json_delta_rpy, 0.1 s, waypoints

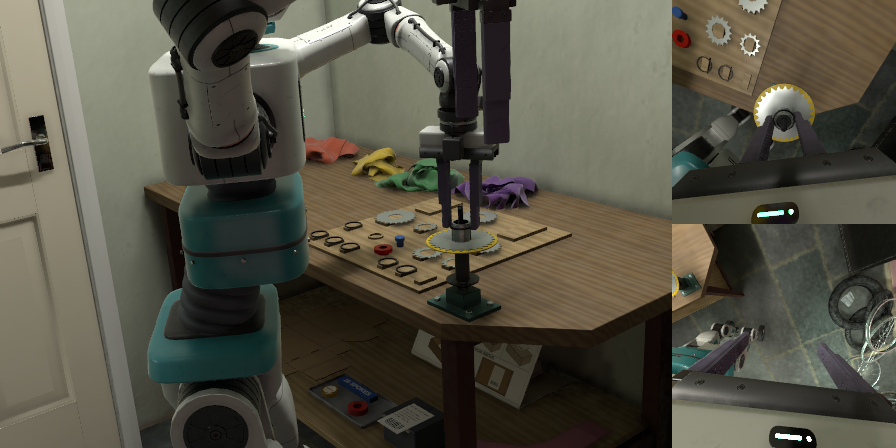R 333 -425 460, 0 0 -100, 0 -100 0, 128. L 410 92 167, -1 0 -100, 88 -47 -1, 40. Base. Camera 136 -1299 650, 4 95 -32, 99 -6 -8

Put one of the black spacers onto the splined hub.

{"right": {"position": {"x": 0.1, "y": -0.5, "z": 0.1}}, "left": {"position": {"x": 0.0, "y": 0.0, "z": -20.7}, "rotation": {"roll": 0.4, "pitch": -0.2, "yaw": 0.0}, "grip": 0.23}, "base": {"forward": 0.1, "left": 0.0, "turn_left": 0.0}}
